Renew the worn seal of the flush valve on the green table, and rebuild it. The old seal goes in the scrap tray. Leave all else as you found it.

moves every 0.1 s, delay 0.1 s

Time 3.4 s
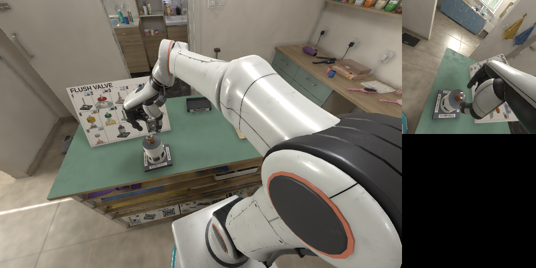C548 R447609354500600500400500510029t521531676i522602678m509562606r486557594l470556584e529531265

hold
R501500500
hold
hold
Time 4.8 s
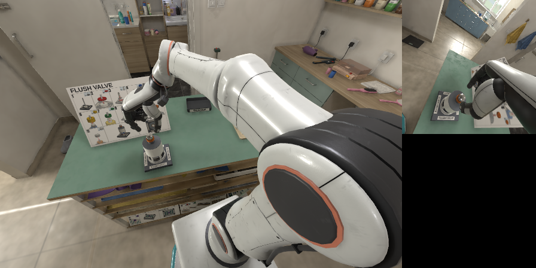C548 R447608354499600500400499506029t521531676i522602678m509562606r486557594l470556584e528531266

hold
R501502500
R501506502
R501510502
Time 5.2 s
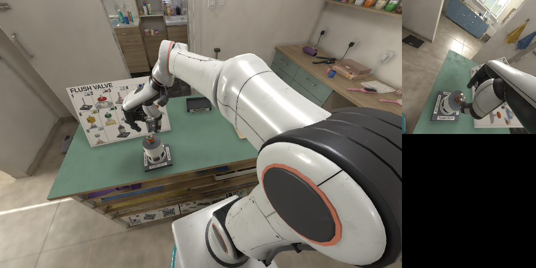C548 R447609355499600500400499506029t521531676i522602678m509562606r486557594l470556584e528531266

R501513501
R501515501
R501516500
R501514500
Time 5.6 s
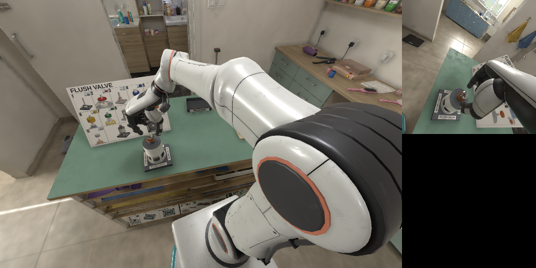C548 R447616355499600500400499506029t521531676i522602678m509562606r486557594l470556584e527531268

R501509500
R501504500
hold
hold
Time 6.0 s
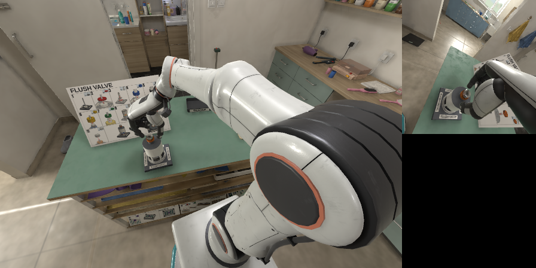C548 R447619355499600500400499506029t521531676i522602678m509562606r486557594l470556584e527531269

R500500499t500503501i499496500
R501501500t500505501i499495500
Rt500505500i500494500
R501500500t500506500i500494500
Rt500506500i500494500
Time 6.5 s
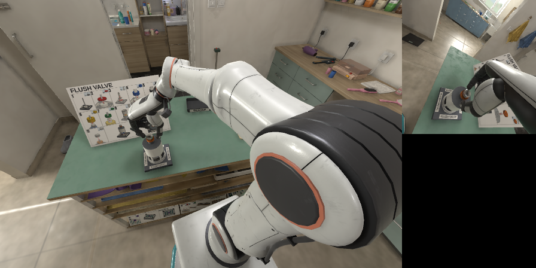C548 R447619355499600500400499506022t521535677i521597678m509561606r486557594l470556584e527531269

Ri500494500
Rt500505500i500494500
Rt500505500i500498500
Rt500505499i500499499
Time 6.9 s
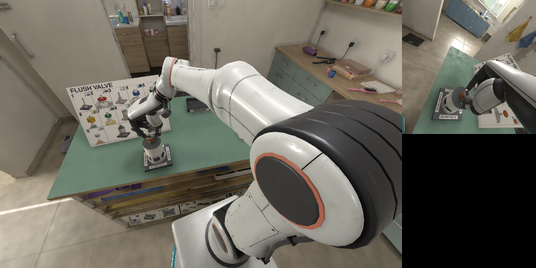C548 R447620355499600500400499506014t521542677i521592679m509561606r486557594l470556584e527531269

Rt500505500
Rt500505500
hold
Rt500505500
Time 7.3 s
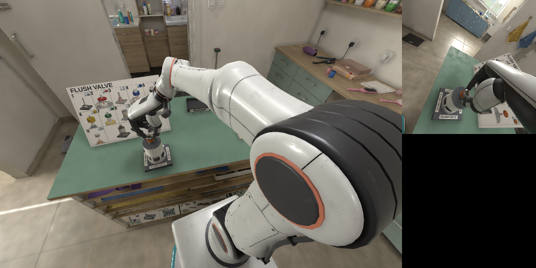C548 R447620355499600500400499506008t521548677i522593678m509562606r486557594l470556584e527531269

Rt500503499i500496499m500500499
R501498500t501511496i502488497m500500496r500500497l501500498
R501492500t502518493i503480494m500499495r500500496l501501496
R503485500t502520493i503478493m500500495r500500496
R512481504m500500495r500500496l501501496
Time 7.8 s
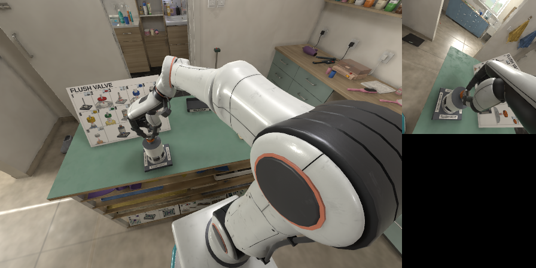C548 R447618355499600500400499506002t522552675i522590678m509561602r486557591l470556581e527531269

R524487508t500507498i501492498m500500495r500500496l501501497
R535500513t500506498i501494498m500500496r500501496l500501497
R540512515t498489504i498510504m500500507r500500506l500498506
R527511510t499493504i499506504l500498507
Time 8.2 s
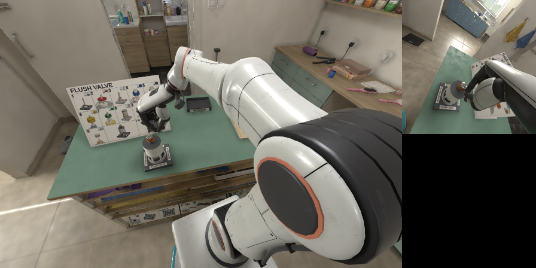C548 R458615359498600501400498506000t523562673i523579675m509562597r486558586l470557578e527531267

R510505503t499495504
Rt500502501i500497500
Rt500505500i500493500
R501499500500500500500t500499500i500497500
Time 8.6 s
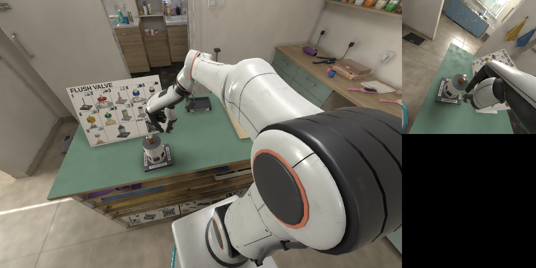C548 R462617361498600500400498506000t521556677i522583678m509562605r486557594l470555585e526531267

Rt500490500i500504500
Rt500483500i499512499
Rt500481500i499516500
R500499499t500482500i499517500
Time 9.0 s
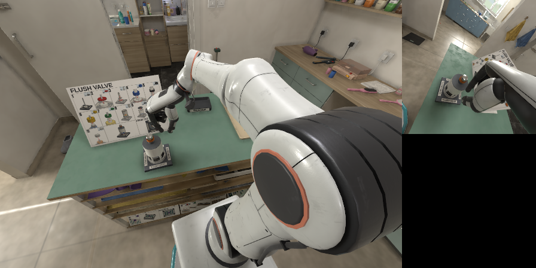C548 R462617361498600500400498506008t521545677i522588678m509562605r486557594l470555585e526531267

R500495499
R501490500
R497487499
R489486496
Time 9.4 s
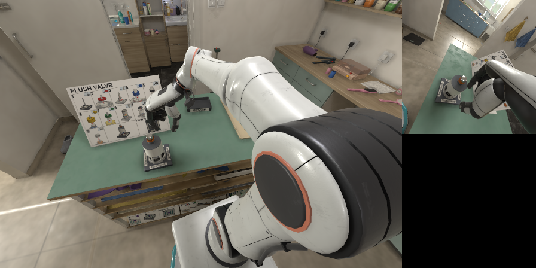C548 R462614361498600500400498506029t521531677i522602678m509562605r486557594l470555585e526531267

R480489493
R472494491
R472498491
R477499492500500500500
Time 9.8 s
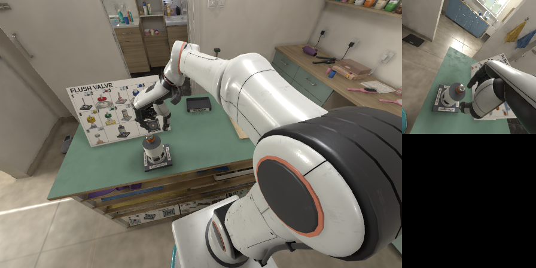C548 R452610358499600500400499506030t521531677i522602678m509562605r486557594l470555585e527531267

R484499494
R491499496
R496500498
hold
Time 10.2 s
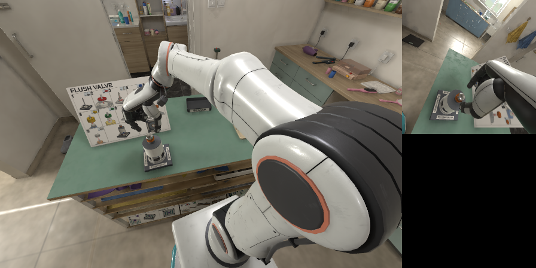C548 R446610356499600500400499506030t521531677i522602678m509562605r486557594l470555585e527531268

hold
hold
hold
R501499500
hold
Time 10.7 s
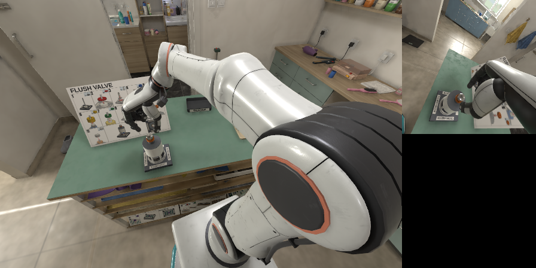C548 R446610356499600500400499506030t521531677i522602678m509562605r486557594l470555585e527531268

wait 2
R501514500t500506500i500496500
R501527500t500507500i500495500
R500525501t500507500i500495500
R500515500t500505500i500495500
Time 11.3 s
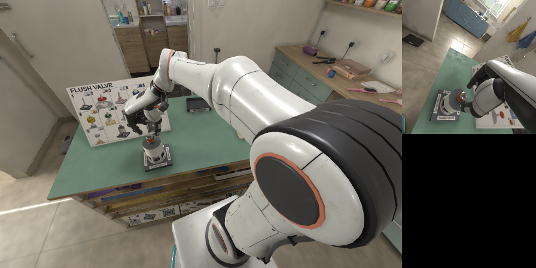C548 R446616356499600500400499506024t521535677i522599678m509562605r486557594l470555585e527531269

R501507500t500504500i500495500
Rt500504500i500495500
Rt500505500i500495500
Rt500505500i500495500
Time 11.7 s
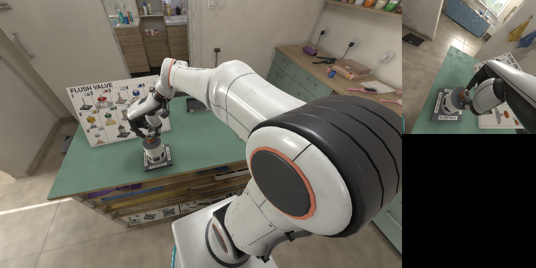C548 R446621356499600500400499506016t521541677i522594678m509562605r486557594l470555585e526531270

Rt500505500i500494500
Rt500505500i500494500
Rt500500499i500497500
Rt500508497i501492497m500500499r500500499l500500499
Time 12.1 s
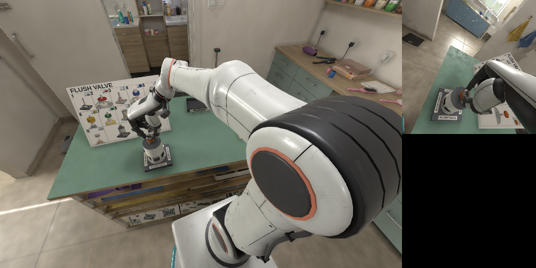C548 R446621356499600500400499506009t522545677i522589679m509562605r486557594l470555585e526531270

Rt501516495i502485495m500500496r500500496l501500496
Rt502523493i503479492m500500495
Ri503480493m500500495r500500496l501501496
Rm500500495r500500496l501501496
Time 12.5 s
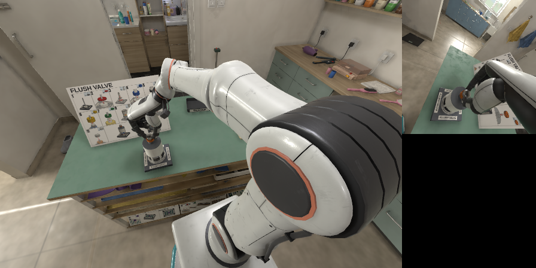C548 R446621356499600500400499506007t521546676i522587678m509562601r486557590l470555581e526531270

Rm500500496r500500496
Rm500500496r500501496l500501497
Rm500500496r499501496l500501497
hold
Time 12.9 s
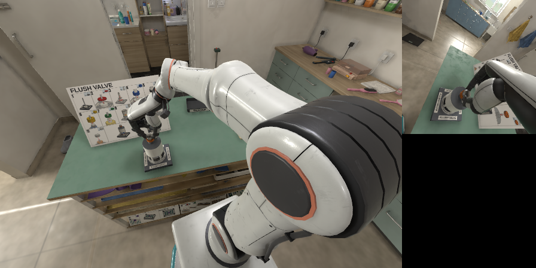C548 R446621356499600500400499506007t521546676i522587678m509562596r486557585l470557577e526531270

Rm500500496r499501496l500501497
Rm500500496l500501497
hold
Rm500501497r500502498l500501498
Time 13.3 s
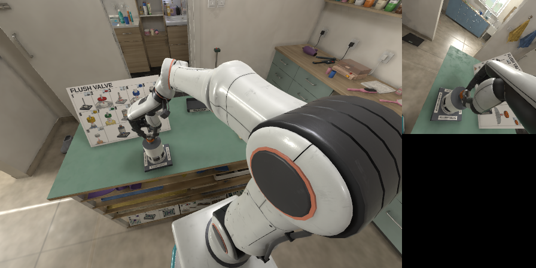C548 R446621356499600500400499506007t521546676i522587678m510563591r486558581l469558573e526531270

hold
hold
R501491500r500502499
R502484500
R512482503
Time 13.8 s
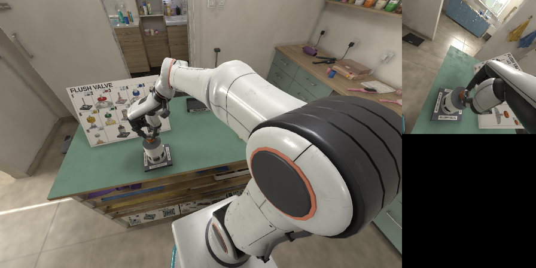C548 R446620356499600500400499506007t521546676i522587678m510564589r486560580l469559572e526531270

R524488507
R535499512
R543512515
R545521516
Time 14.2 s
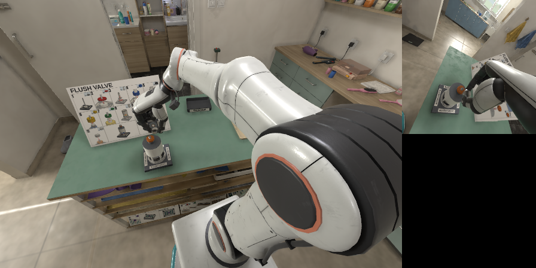C548 R455615359498600501400498506007t521546676i522587678m510564589r486561579l469559572e527531268

R544524515
R543526514
R541527513
R540530513
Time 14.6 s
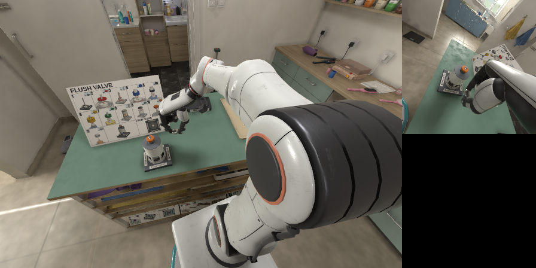C548 R474624366497600500400497506007t521546676i522587678m510564589r486561579l469559572e525531271

R538533513
R534537511
R528540509
R519539506
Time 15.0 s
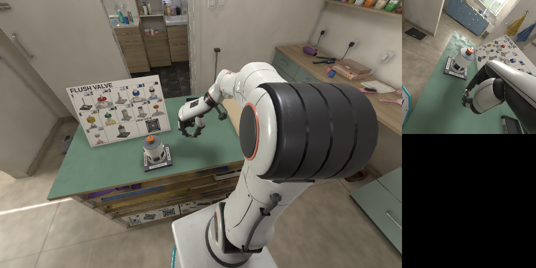C548 R491641372497600500400497506007t521546676i522587678m510564589r486561579l469559572e525532284

R511534503
R505525501
R502517499
R500509499501500499500
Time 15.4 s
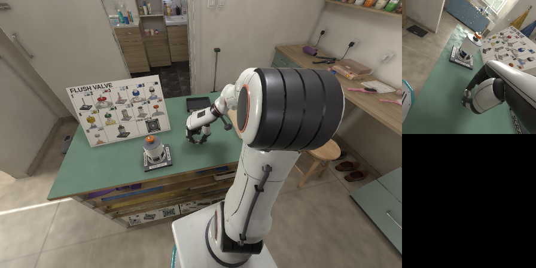C548 R495653373498600499400498506007t521546676i522587678m510564589r486561579l469559572e525533290

R500505499
hold
hold
hold
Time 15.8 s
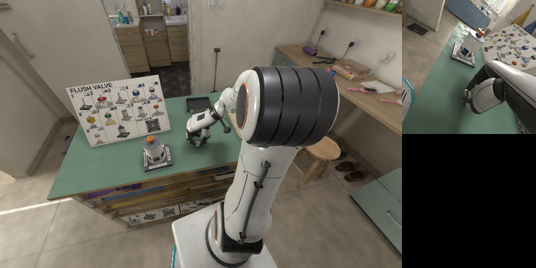C548 R495656373499600500400499506007t521546676i522587678m510564589r486561579l469559572e525533292

hold
hold
R500500500
hold
R500500499
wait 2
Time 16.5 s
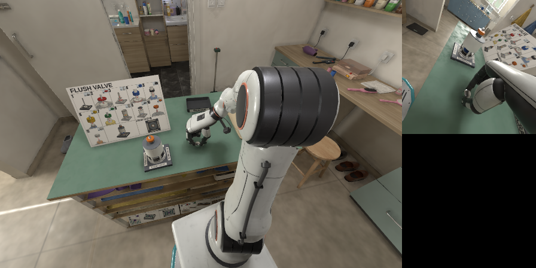C548 R495656373499600500400499506007t521546676i522587678m510564589r486561579l469559572e525533292

hold
R500501500
R500502500
R500503500
R501503499
